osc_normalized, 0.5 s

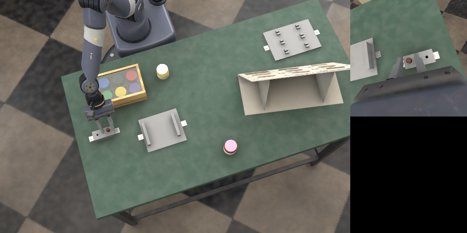R 517 -238 57, 60 0 -80, 0 -100 0, 32. Base. Camera 1105 -55 1652, -32 6 -94, 31 95 -5

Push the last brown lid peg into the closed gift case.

[-0.002, 0.004, -0.010, -0.003, -0.005, 0.001, 0.86, 0.000, 0.000, 0.000]
